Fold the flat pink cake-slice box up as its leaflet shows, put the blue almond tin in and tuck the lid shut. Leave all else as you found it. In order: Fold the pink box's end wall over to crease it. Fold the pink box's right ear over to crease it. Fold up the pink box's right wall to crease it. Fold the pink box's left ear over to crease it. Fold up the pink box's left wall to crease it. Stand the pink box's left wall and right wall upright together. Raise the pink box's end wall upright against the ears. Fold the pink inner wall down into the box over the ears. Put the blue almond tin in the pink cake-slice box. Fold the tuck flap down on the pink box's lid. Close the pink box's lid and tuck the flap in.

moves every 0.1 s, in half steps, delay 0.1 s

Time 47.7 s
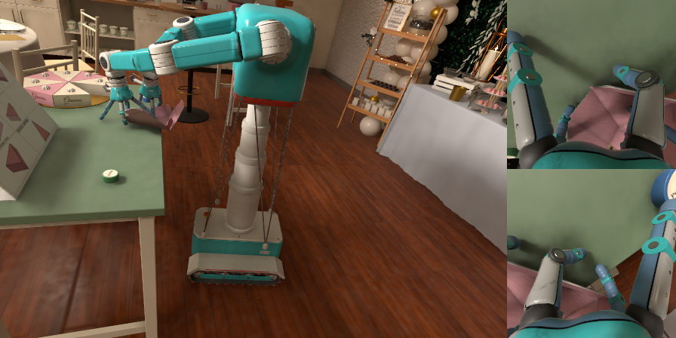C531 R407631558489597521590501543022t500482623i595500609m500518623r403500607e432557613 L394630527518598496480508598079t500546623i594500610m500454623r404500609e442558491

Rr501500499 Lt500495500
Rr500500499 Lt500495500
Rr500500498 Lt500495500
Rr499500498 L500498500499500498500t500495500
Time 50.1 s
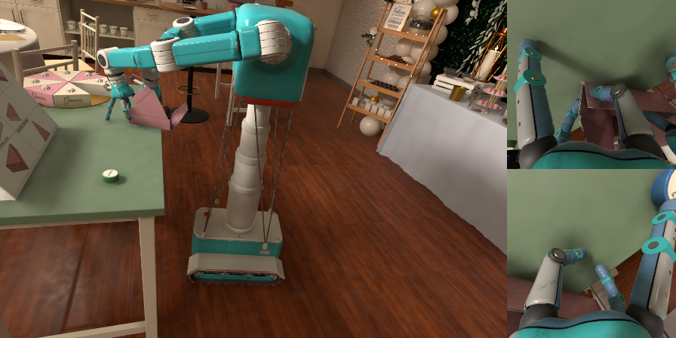C531 R407631558488597523590501543022t500482623i595500609m500518623r397500602e432557612 L396627528527596495480510597019t500506621i584500618m500474621r416500618e442557495

Rr506500505 Lt500493496m500509497r505500503
Rr506500505 Lt500492495i499500500m500510496r504500502
Rr506500505 Lt500491494m500511495r502500501
Rr506500505 Lt500491494i499500500r502500501
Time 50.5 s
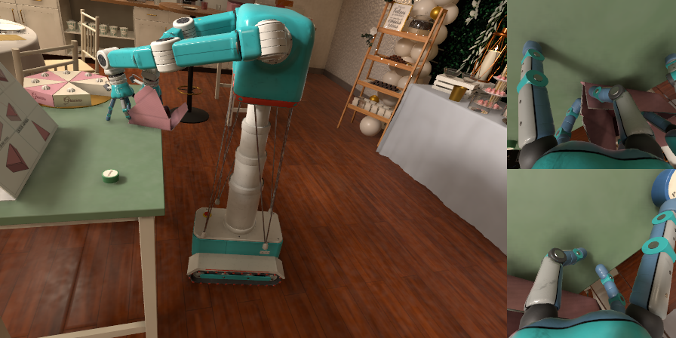C531 R407631558488597523590501543022t500482623i595500609m500518623r398500602e432557612 L396627528527596495480510597013t500504620i582500619m500477620r420500620e442557495

R503506503r506500505 Lt500489494i496500502m500511496r502500501
R508492503507500502500r507500505 Li495500502
R510476505r507500505 Li496500502
R512462504503500501500r504500503 Lt500495499i496500502m500505499r502500501
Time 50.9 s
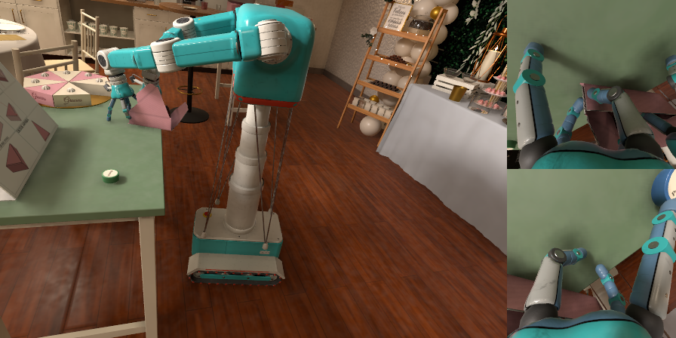C531 R408630557489597523590500543022t500482623i595500609m500518623r400500605e432556612 L396627528527596495480510597006t500500619i579500620m500480619r422500621e442557495

R516450502r500500499 Lt500500502m500500501
R519440505498500501500 Lt500499502m500501501
R521438509497500499500 Lt500508506i520500487m500495505r481500487
R514460508 Lm500497504
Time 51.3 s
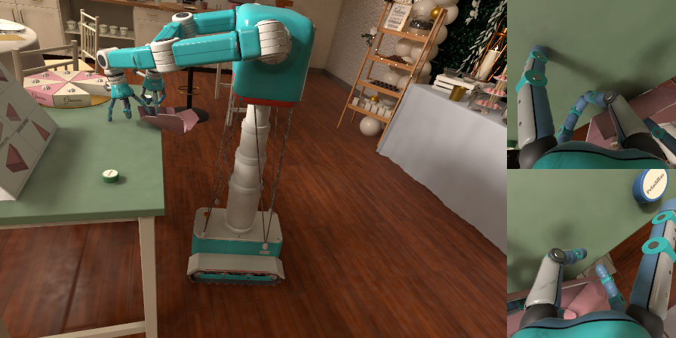C531 R411621558488597523590501543022t500482623i595500609m500518623r407500611e430551615 L396627528527596495480510597000t500495618i575500622m500484619r423500622e442557495

R508486503499500498500 Lm500499503
Lt500502501m500503501
R502498499 Lm500505500
Lm500505500
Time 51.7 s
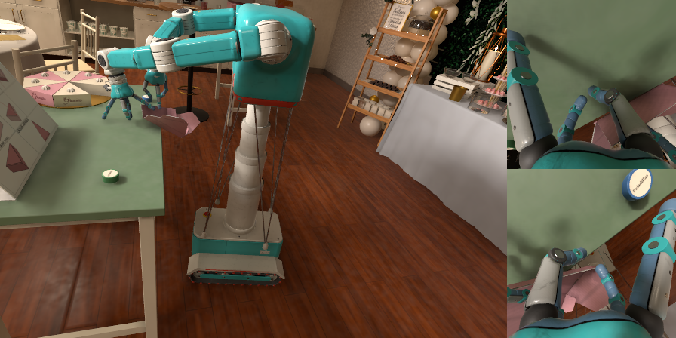C531 R413616559489597522590500543022t500482623i595500609m500518623r407500611e430549618 L396627528527596495480510597007t500503623i595500610m500482623r405500609e442557495

R507484506493502498500 L502496499i501500499m500505500
R516466513484506493500 L504494500m500505500
R529460514479510491500 Lm500506500
R543466507477510492500 Lm500506500
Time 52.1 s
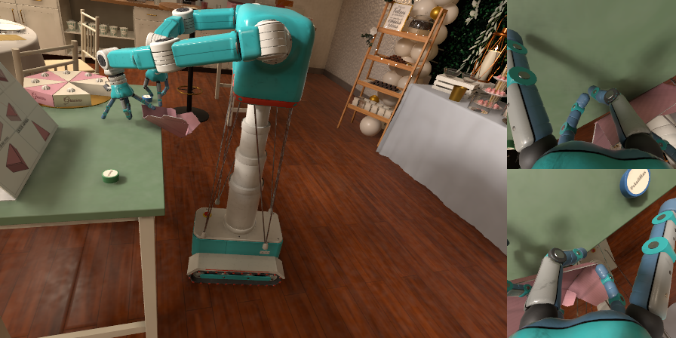C531 R414613560492598517591500541022t500482623i595500609m500518623r407500611e429548622 L396627528527596495480510597002t500503623i596500609m500488624r404500609e442557495

R565478490483508494500 Lm500506500
R584490474489506498500 Lm500507499
R598498464494506500500 Lt500495497i499500501m500509495r501500501
R601500463494506502500 Lt500495497i495500504m500507495r505500504
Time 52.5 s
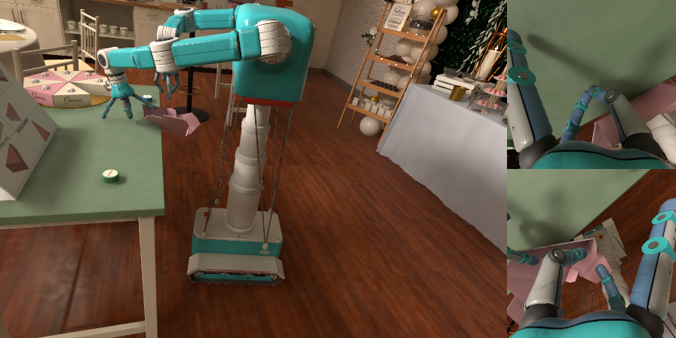C531 R427609559497600504593502536022t500482623i595500609m500518623r407500611e429549629 L396627528527596495480510597000t500504624i596500608m500493625r404500609e442557494

R600500465494504502500 Lt500496498m500505497
R600500465494504502500 Lt500496498i495500504m500506497r505500504
R586508467495504504500 Li495500503r505500504
R564518471494502507500 L502496499i496500503m500506497
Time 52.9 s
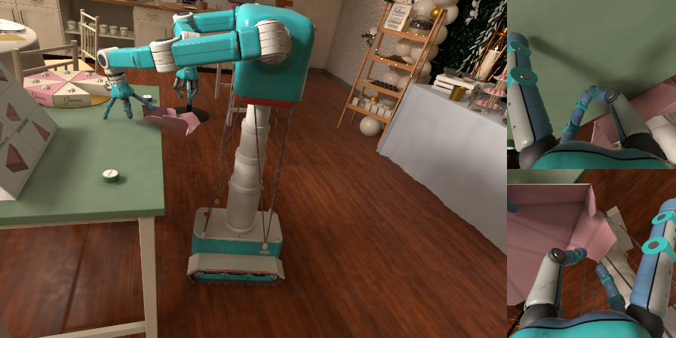C531 R449609551495600500595504532022t500482623i595500609m500518623r407500611e430553620 L396627528527596495480510597000t500503623i592500612m500493624r409500612e442557494

R536528477494502511500 Lt500497498i497500503r503500502
R512534482493500516500 Li498500502
R492530486495500519500 Lr501500501
R473516487493500522500 Li501500499m500505497
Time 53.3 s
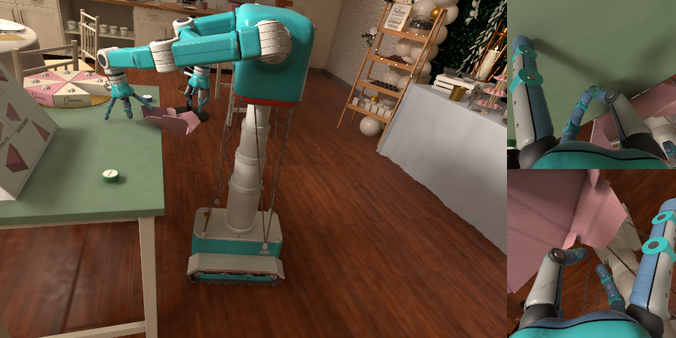C531 R457615546487599496594513531022t500482623i595500609m500518623r407500611e432557613 L396627528527596495480510597000t500503623i588500615m500493624r413500615e442557494

R461504487492500524500 Lt500497498i501500499r501500501
R456500487491500527500 Li499500500r499500499
R458500486492500524500 Lr498500498
R461500487493500522500 Lr499500499
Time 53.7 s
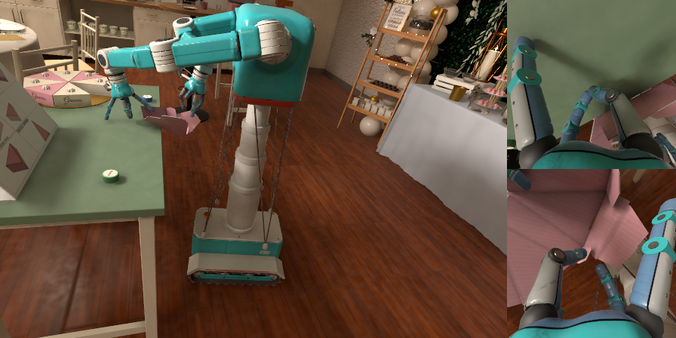C531 R449618543470595490590531529022t500482623i595500609m500518623r407500611e432557612 L396627528527596495480510597000t500503623i587500615m500493623r413500616e442557494

R463500488494500517500 Lr501500501
R463500488495500515500 Lr502500501
R466502490 Lt500498498
R470504490 Lr501500500
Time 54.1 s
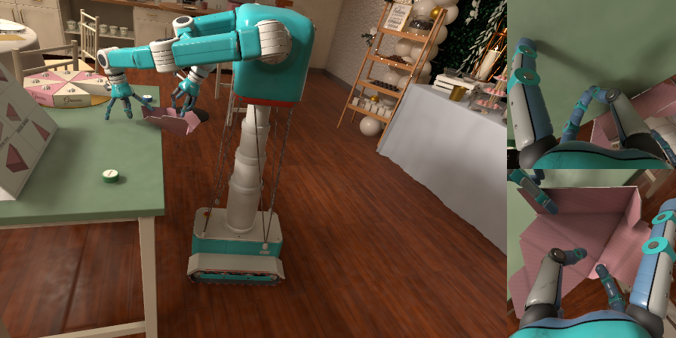C531 R441618540458590486585544527022t500482623i595500609m500518623r407500611e432556611 L396627528527596495480510597000t500503623i586500616m500493623r412500615e442557494

R476504492 Lm500504497
R478504493501500497500
R485502495
Lm500504498
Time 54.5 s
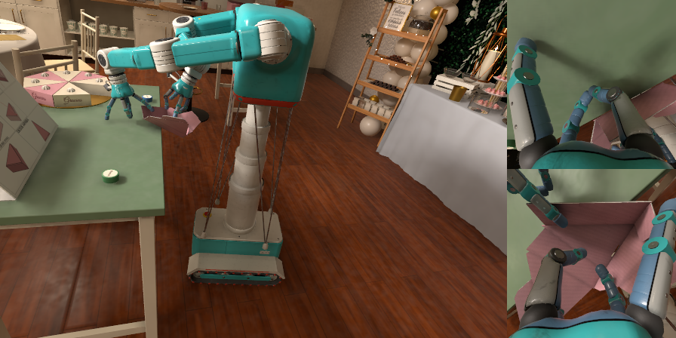C531 R434620538458589486585545527022t500482623i595500609m500518623r407500611e432556611 L396627528527596495480510597000t500504622i586500616m500494623r414500616e442557494

hold
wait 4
L503496501
hold
hold
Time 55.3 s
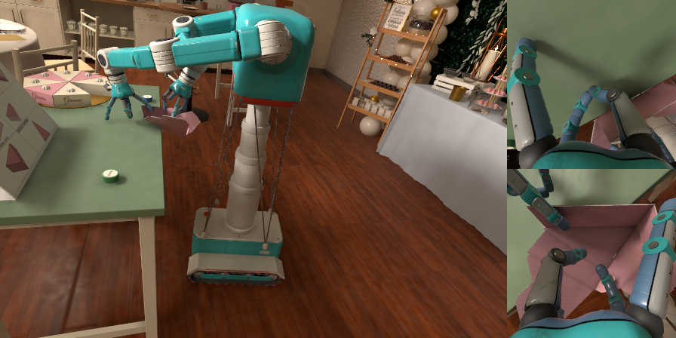C531 R434620538458590486585544528022t500482623i595500609m500518623r407500611e432556611 L396627528527596495480510597000t500504622i586500616m500493623r413500616e442557494

L502498499501500502500m500504498
R501490502 L497500497501500504500
R501482504 L492502497500500506500
R501476504 L490502497499500509500
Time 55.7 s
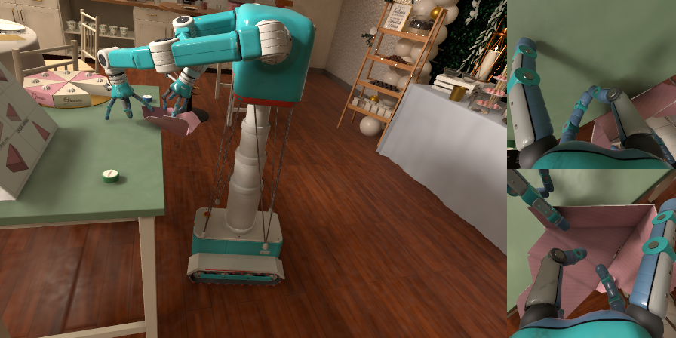C531 R434619538458590486585544528022t500482623i595500609m500518623r407500611e432555612 L396627528526597496480510597000t500504622i586500616m500493623r413500616e442557493

R501476504 L490502497499500509500
R500476504 L488504496501500513500
R500474504 L487502499500500517500
R501474504 L490500497498502522500
